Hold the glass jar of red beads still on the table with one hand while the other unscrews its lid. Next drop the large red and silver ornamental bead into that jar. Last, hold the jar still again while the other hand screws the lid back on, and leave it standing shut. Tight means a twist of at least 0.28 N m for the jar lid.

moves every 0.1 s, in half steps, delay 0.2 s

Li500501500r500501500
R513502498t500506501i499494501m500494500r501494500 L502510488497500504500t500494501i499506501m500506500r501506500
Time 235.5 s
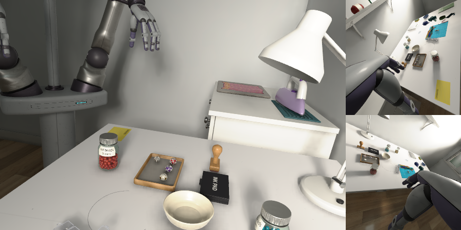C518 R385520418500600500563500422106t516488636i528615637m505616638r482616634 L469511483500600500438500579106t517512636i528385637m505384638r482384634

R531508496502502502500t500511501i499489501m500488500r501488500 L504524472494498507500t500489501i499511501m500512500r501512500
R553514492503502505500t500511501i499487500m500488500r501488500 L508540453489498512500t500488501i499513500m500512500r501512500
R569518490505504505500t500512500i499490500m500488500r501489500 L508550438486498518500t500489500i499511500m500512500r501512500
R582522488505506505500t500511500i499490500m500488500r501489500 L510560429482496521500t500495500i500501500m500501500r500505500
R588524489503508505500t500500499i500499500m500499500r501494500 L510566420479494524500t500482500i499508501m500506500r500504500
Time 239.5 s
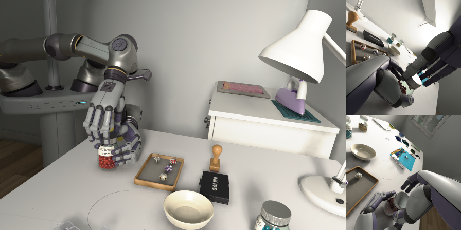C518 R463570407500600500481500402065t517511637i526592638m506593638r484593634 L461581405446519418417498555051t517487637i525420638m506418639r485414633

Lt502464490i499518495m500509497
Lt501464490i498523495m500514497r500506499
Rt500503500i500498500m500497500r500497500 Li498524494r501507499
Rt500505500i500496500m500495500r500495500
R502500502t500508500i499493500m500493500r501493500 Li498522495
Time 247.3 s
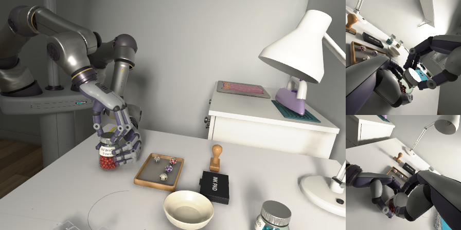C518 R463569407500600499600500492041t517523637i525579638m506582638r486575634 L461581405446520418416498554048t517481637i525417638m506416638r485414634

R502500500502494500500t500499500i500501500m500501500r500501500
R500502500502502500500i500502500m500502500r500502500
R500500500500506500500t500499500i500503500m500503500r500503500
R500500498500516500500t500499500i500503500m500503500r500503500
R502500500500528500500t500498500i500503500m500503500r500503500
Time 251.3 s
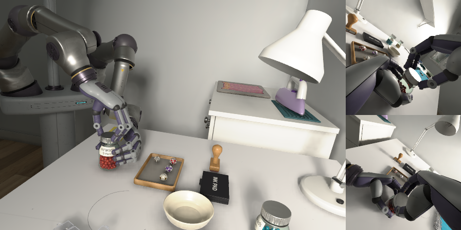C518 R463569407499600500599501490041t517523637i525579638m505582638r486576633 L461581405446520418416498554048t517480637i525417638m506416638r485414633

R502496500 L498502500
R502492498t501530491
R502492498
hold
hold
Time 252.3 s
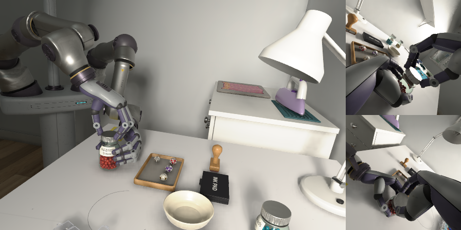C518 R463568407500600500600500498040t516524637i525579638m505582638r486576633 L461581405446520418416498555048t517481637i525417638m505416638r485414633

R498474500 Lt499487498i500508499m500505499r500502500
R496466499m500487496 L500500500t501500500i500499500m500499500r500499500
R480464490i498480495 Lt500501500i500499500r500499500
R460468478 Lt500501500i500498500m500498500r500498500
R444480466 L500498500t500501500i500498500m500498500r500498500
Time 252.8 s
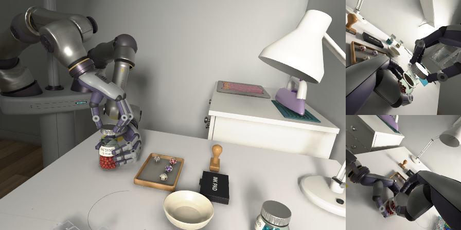C518 R459560405500600500600500498040t515526636i525580638m505583638r486576633 L461581405446520418416498555052t517483637i525416638m505414638r485412633

R434494462 Lt500504500i500496500m500496500r500496500
R432504462 L500496500t500509500i501492500m500492500r499492500
R439508467 Lt500506500i501494500m500495500r500495500
R451506472 Lr500498500
R466506479t505533489m500486496 L502498500r500502500
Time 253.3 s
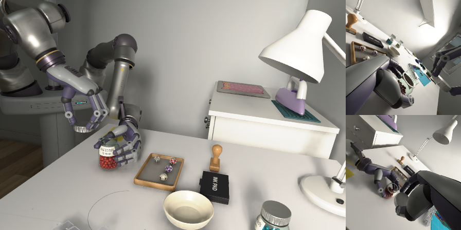C518 R442560396500600500600500498040t515526636i525580638m505584638r486576633 L461580405446520418416498555066t517490637i526408638m505407638r484405634

R482502490 L509484514t500499500
R493502496 L520470533r500501500
L530454545500502498500
L533446548505504497500
L534446535513510486500
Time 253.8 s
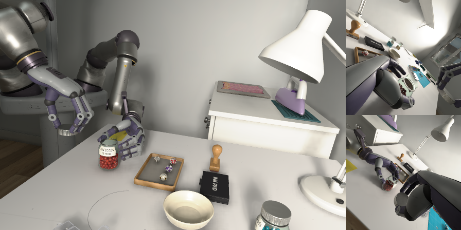C518 R439560394500600500600500498040t516526636i525580638m505583638r486576633 L466573412446521419417499555066t517490637i526408638m506407638r484407634

L531452517522516474500t500498500i500501500m500502500r500502500
L538462506528518465500t500493500i499507500m500508500r501507500
L546470503528516461500t500488500i499512500m500512500r501512500
L553478502529512459500t500488500i499512500m500513500r501512500
L555484499529508459500t500490500i499512500m500512500r501512500
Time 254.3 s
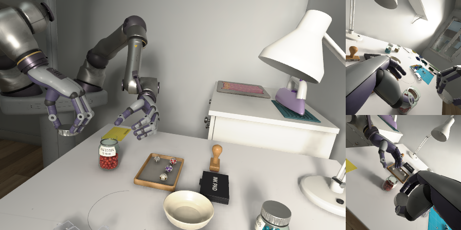C518 R439560394500600500600500498040t516526636i525580638m506583638r486576633 L476563416446552434426508566048t517481637i525417638m506416638r485416634

L558490495529504459500t500491500i499506500m500506500r500505500
L558498493529504457500t499498500i500505500m500504500r500505500
L556502493529502457500t499497500r500502500
L555506493529500459500t500498499i500504499m500502499
L545508491528500465500t500499500i500501500m500501500
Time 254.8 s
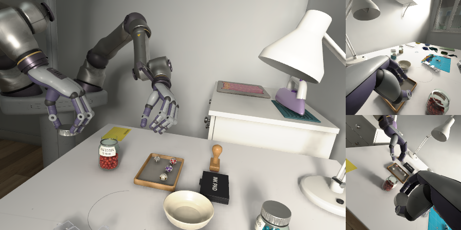C518 R439560394500600500600500498040t516526636i525580638m506583638r486576633 L491563416468582453432516572031t516473637i524426638m506426638r486425634

L536512493524498470500t500499500
L530512492522498470500i500499500
L530518492525498466500t500499500i500499500
L529524489528496463500
L520526490528496465500
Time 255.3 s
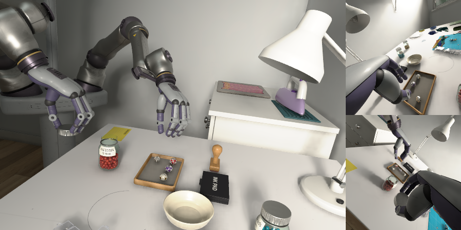C518 R439560394500600500600500498040t516526636i525580638m505583638r486576633 L502568416496597475437517576028t517471637i524427638m506427638r486425634

L514526493525498466500
L507522493522498474500
L503516495516498481500
L498508498508500489500
hold
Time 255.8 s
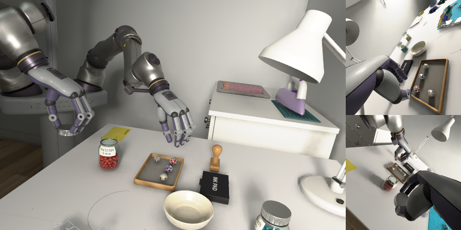C518 R439560394500600500600500498040t516526636i525580638m506583638r486576633 L507574415524597497440517578028t517471637i524426638m506427638r486425634

L500500500
hold
L500502500
L498514498
L497526495
L497536493
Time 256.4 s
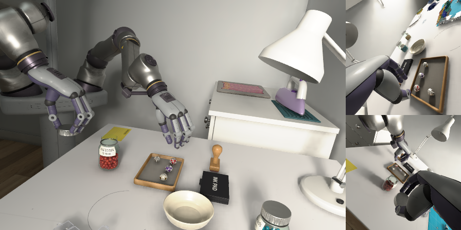C518 R439560394500600500600500498040t516526636i525580638m505583638r486576633 L506575415525597497440517578028t517471637i524426638m505427638r486425634

L499540494
L501542494
L501542496
L502530498498500502500
L502518498
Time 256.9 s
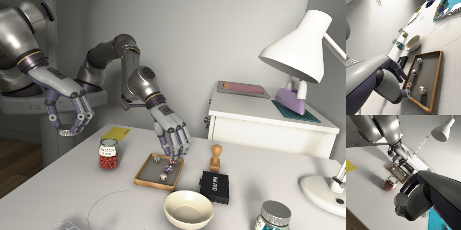C518 R439560394500600500600500498040t516526636i525580638m505583638r486576633 L506587413524597497440517578028t517471637i524426638m505427638r486425634

L500508500
hold
Lt501496501i500505500m500506500r500505500
hold
Lt501496500i499505500m500506500r500505500
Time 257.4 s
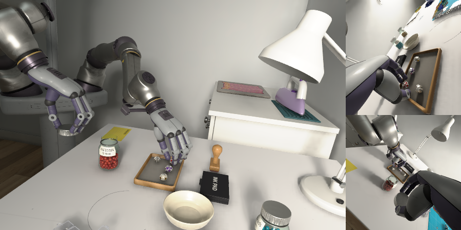C518 R439560394500600500600500498040t516526636i525580638m506583638r486576633 L506587413524597496440518578024t516469637i524429638m505430638r486428634

Lt501494500i499505500m500506500r500505500
Rt505533489i498479494 Lt501494500i500505500m500506500r500505500
Li499506500m500506500r500505500
Lt501496499i500502499m500502499r501507500
Lt501490497i500504498m500502498
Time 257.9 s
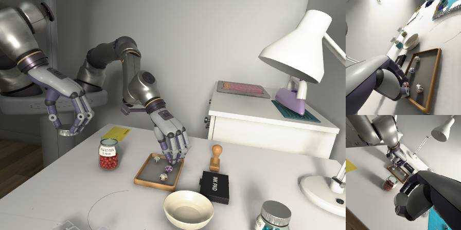C518 R439560394500600500600500498040t517525636i525580638m506583638r486576633 L506587413524597496440518578014t516465638i524434639m505436639r487435634

Lt502484494i499507497m500504497
Lt502483494i499509497m500505497
L500504500i499510497m500507497r500501500
L500498500t502486496m500508497r500501500
L500488500i499511496
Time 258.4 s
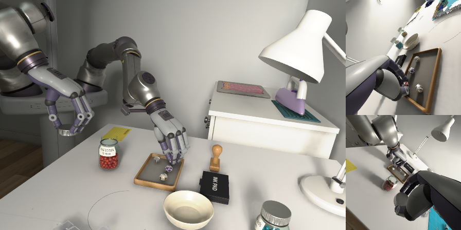C518 R439560394500600500600500498040t518525636i525580638m506583638r486576633 L506587413524597496440518578011t516462636i524434638m506435638r487441634

L498476500t501488497i499509497m500507497
L496468499t500490497i499507498m500505498
L496472501
L498478502
hold
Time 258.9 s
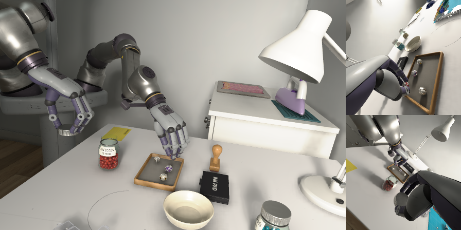C518 R439560394500600500600500498040t518525636i525580638m505583638r486576633 L506582413524597496440518578011t516463637i524435638m506436638r488441634

hold
L500500500
hold
L496492499
L490476498497498505500
L480458498492496509500
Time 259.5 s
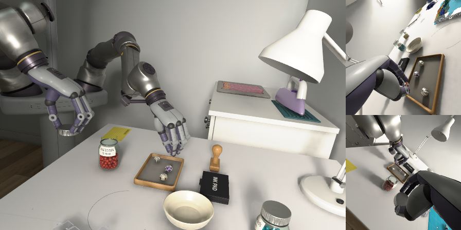C518 R439560394500600500600500498040t518525636i525580638m505583638r486576633 L505580413524597496440518578011t516463637i524435638m505436639r488441634

L466446495489494512500
L448444494489494516500
L435448491490494518500
Rt502533489 L427458489492496519500
L419468488492498519500
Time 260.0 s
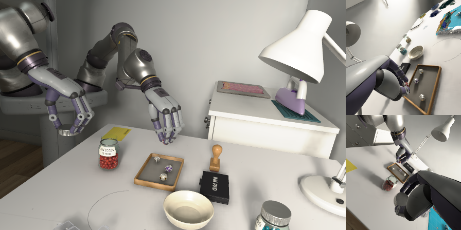C518 R439560394500600500600500498040t518525636i525580638m505583638r486576633 L494567411512599488434517573011t516463637i524435638m506436639r488441634

L417478487494498519500
L415488487496496522500
L417498487496494522500
L427510489498492522500
L443518490498492520500
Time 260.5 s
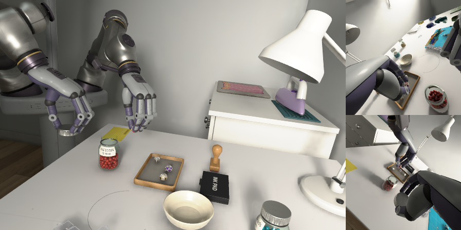C518 R439560394500600500600500498040t516525636i525580638m505583638r486576633 L473561408496598483430509571011t516463637i524435638m506436639r488441634

L464516495499494516500
L482512498500496510500
L494506499
hold
hold
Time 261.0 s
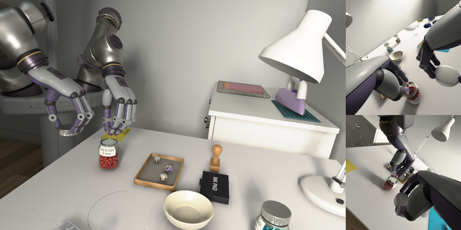C518 R439560394500600500600500498040t516525636i525580638m505583638r486576633 L461565406483597481425500567011t516463637i524435638m506436639r488441634

L500500500
Lt500494499i500504499m500503499
Lt500499500i500501500m500501500
Lt500501500i500499500m500499500r500499500
Lt500501500i500498500m500498500r500498500
Lt500502500i500498500m500498500r500497500
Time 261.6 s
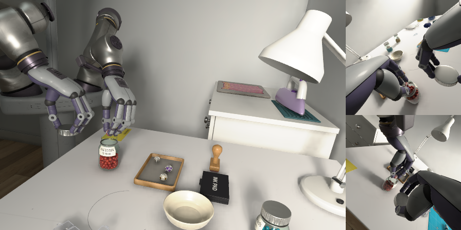C518 R439560394500600500600500498040t516525636i525580638m505583638r486576633 L461565406483597481425500567014t516465637i524434638m506435639r487441634

Lt500502500i500497500m500497500r500497500
Lt500506499i501494499m500493499r499491500
Lt501504500r499491500
Li500497500m500496499r499490500
hold
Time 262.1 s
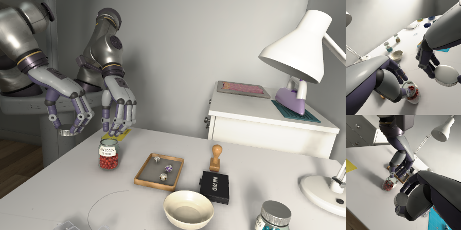C518 R439560394500600500600500498040t516525636i525580638m505583638r486576633 L461565406483597481425500567026t516470637i524428638m505427638r487431634

L502500502497500504500t500504500i500496500m500496500r499493500
L505498507494500509500t500509500i501490500m500490500r499489500
L510496512489502516500t500515500i501485500m500485500r499488500
L514494519481502523500t500517500i502483500m500483500r498483500
L518496522480500527500t500517500i501484500m500485500r499484500
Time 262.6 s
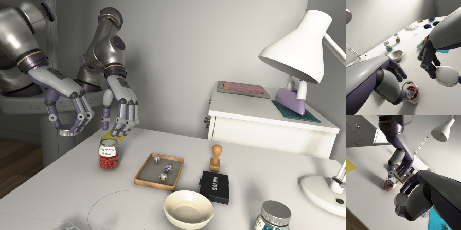C518 R439560394500600500600500498040t516525636i525580638m505583638r486576633 L462564407477594477426498567044t516478637i525418638m506418638r485418634

Rt505533489m500486495 L514498519483500523500i501490500m500490500
L511498516484500519500
L511500518486500518500
L511500516486498518500
L514504521479496524500
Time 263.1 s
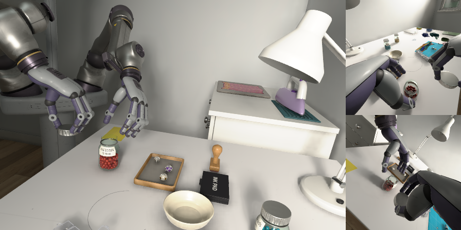C518 R439560394500600500600500498040t518525636i525580638m506583637r486576633 L465563412457582461427494568076t516495637i527403638m505402638r484402634

L521508529469494531500
L522512531465490532500
L519516528465488532500
L514520523463486531500
Rt502533489 L511526518463486529500
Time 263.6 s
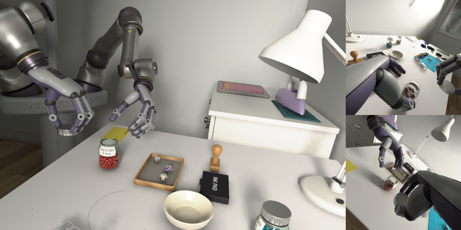C518 R439560394500600500600500498040t518525636i525580638m506583637r486576633 L470564417444557440424493564076t516495637i527403638m505402638r484402634

L506528511464486525500
L503530505467486522500
L498526500474488515500
L496520497482490511500
L496512497489494506500
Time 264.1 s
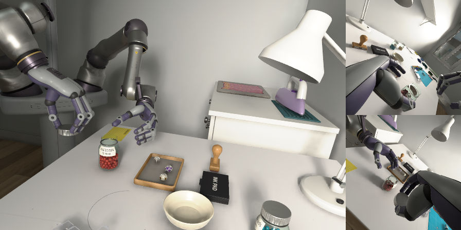C518 R439560394500600500600500498040t517525636i525580638m506583637r486576633 L472570419444523420417494556076t516495637i527403638m506402638r484402634

hold
L500498500
hold
hold
hold
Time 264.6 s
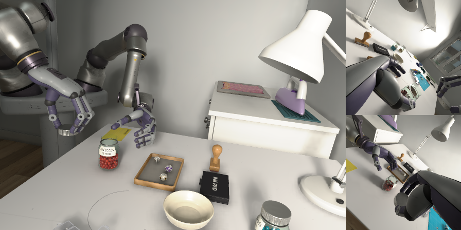C518 R439560394500600500600500498040t517525636i525580638m505583637r486576633 L471571419446517418416495554076t516495637i527403638m505402638r484402634

hold
hold
hold
R511498506 L491508486
R524498513 L483516472
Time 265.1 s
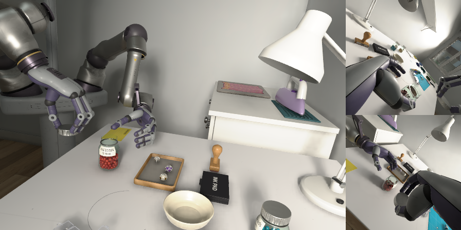C518 R439560394500600500600500498040t517525636i525580638m505583637r486576633 L471571419446517418416495554076t516495637i527403638m505402638r484402634

R535500519 L477522465
R540498522 L473524462
R547498528 L472528458
R551502531 L475528460t500498500i500502500m500503500r500503500
R551504529 L480522469t500496500i500504500m500504500r500504500
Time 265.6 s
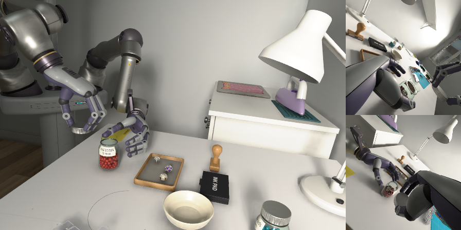C518 R450560400500600500600500498040t517525636i525580638m505583637r486576633 L464578408446517418416495554076t516495637i527403638m505402638r484402634

R551508529 L487514481t500493500i499506500m500506500r501506500
R546514526 L492508490t500489500i499510500m500510500r501510500
R535520519 Lt500490500i499511500m500512500r501512500
R520522510 Lt500490500i499512500m500512500r501512500
R509518504 Lt500502500m500508500r500504500
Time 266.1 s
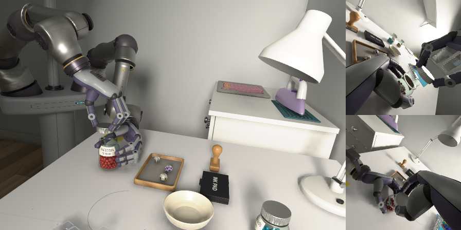C518 R461563407500600500600500498040t517525636i525580638m506583637r486576633 L462580405446517418416495554055t517485637i526413638m506413638r485413634

R500510500 Lt501488499i500504499m500501499
Lt502472495i499509498m500503498r500504499
L500500500501500496500t503461490i499515496m500506497r500505499
L502500500500500492500t501465491i499517496m500509497
L502502500500500492500t501463489i498523494m500515496r500507499
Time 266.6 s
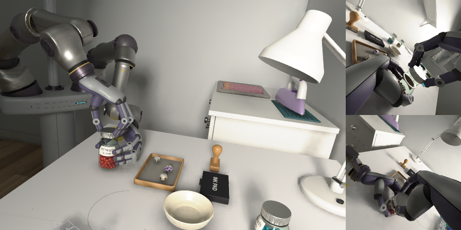C518 R462565407500600500600500498040t517525636i525580638m506583637r486576633 L462580405446518418416496554048t518482637i525418638m505416638r485415634

Lt501465490
L500500500t500464490
hold
hold
hold
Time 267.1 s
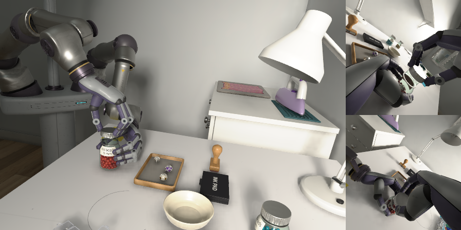C518 R462565407500600500600500498040t517525636i525580638m506583637r486576633 L462581405447520418416499554047t518482637i525419638m506417638r485415634

hold
hold
hold
hold
hold
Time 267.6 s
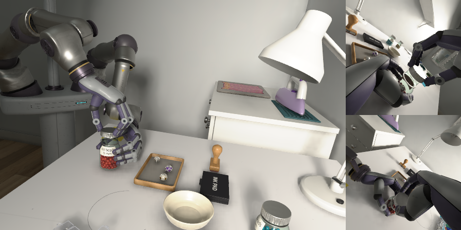C518 R462565407500600500600500498040t517525636i525580638m506583637r486576633 L462581405447520418416499554047t518482637i525419638m505417638r485415634

hold
hold
hold
hold
Lt499463489
